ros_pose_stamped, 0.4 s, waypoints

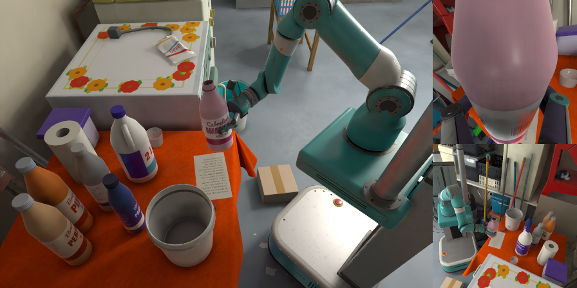R 395 318 884, 10 97 -24, 97 -15 -20, 69, tips 0 -41 122, 10 42 123, -10 43 123. Camera -68 696 1462, 52 -42 -74, -68 -74 -5
pose: {position: {x: 0.3947, y: 0.3181, z: 0.8844}, orientation: {x: -0.636, y: -0.461, z: -0.414, w: 0.459}}
gripper: {position: 0.0692}
thumb: {thumb_x: 0.0000, thumb_y: -0.0413, thumb_z: 0.1220}
index: {index_x: 0.0097, index_y: 0.0420, index_z: 0.1232}
middle: {middle_x: -0.0097, middle_y: 0.0426, middle_z: 0.1230}

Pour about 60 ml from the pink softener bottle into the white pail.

pose: {position: {x: 0.4743, y: 0.2845, z: 0.8422}, orientation: {x: -0.627, y: -0.462, z: -0.497, w: 0.383}}
gripper: {position: 0.0542}
thumb: {thumb_x: 0.0000, thumb_y: -0.0146, thumb_z: 0.1181}
index: {index_x: 0.0097, index_y: 0.0182, index_z: 0.1203}
middle: {middle_x: -0.0097, middle_y: 0.0187, middle_z: 0.1202}
